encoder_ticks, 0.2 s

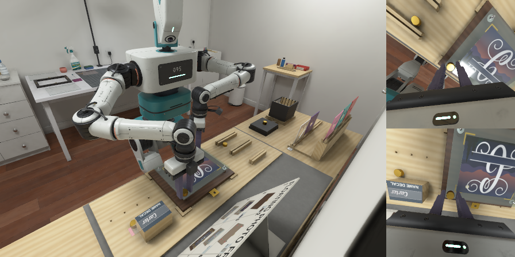R joints 76 45 -76 87 -100 93 -138, 518 -264 67, 0 0 -100, 2 100 0, 34. L joints 91 7 -98 102 -91 82 142, 352 -40 67, 0 0 -100, 72 -69 0, 34. Torso joints 344. Base. Camera 864 -563 626, -61 58 -53, 68 74 3
2911,2558,1182,3038,910,3107,475,34,3081,2126,935,3213,1012,2983,3659,34,344,0,0,2048

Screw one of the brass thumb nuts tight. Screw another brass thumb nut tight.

2920,2558,1172,3036,917,3104,230,0,3089,2125,930,3213,1019,2978,3899,0,342,0,0,2048
